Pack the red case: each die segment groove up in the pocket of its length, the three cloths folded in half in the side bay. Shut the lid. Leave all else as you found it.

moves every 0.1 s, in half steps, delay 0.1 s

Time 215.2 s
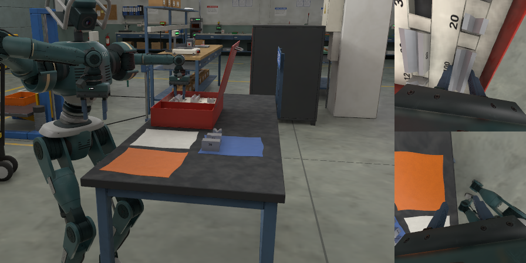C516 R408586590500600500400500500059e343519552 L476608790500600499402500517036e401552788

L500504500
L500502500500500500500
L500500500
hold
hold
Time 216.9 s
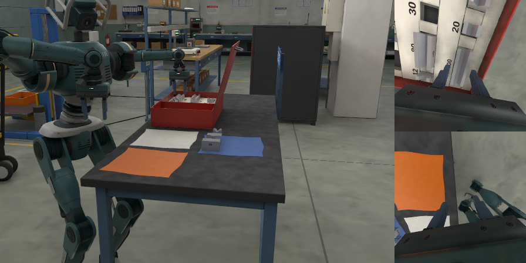C516 R408586590500600500400500500059e343519552 L476599788501600499401501516048e401549788

L498480416500484500503
L497498403500484500500
L497500403500484500500
L497502403499484502500
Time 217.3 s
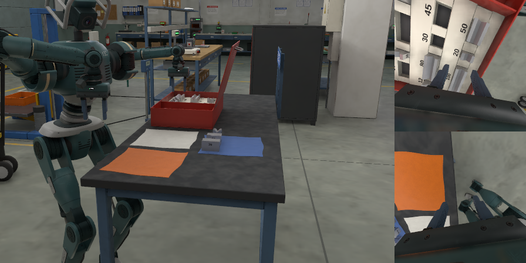C516 R408586590500600500400500500059e344518551 L476595770501600500400501506052e402548788

L499502403497484501504e540500505
L499502403498482499500e548504501
L499500403500482500500e557500504
L498500401499484502500e570496500
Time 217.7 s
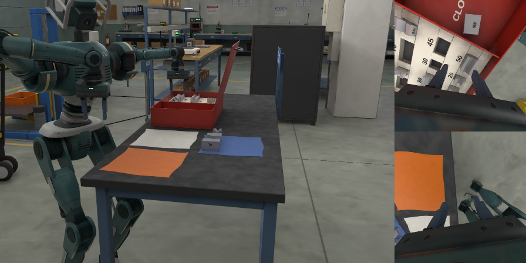C516 R408586590500600500400500500059e344518552 L475595749501600500400501494056e410547789

L497502403497484501503e576498497
L498502416498486499500e569498493
L498502436500488500500
L500500456500492500500
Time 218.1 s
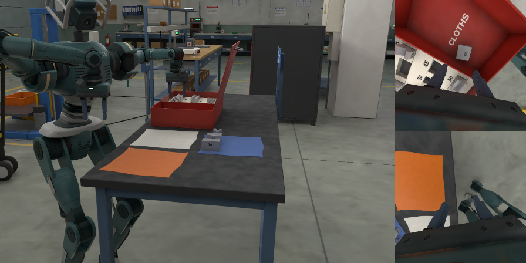C516 R408586590500600500400500500059e344518552 L475595730501600500401501483059e425546788

L500500470497494501500
L499500482
hold
L500500500500500500500
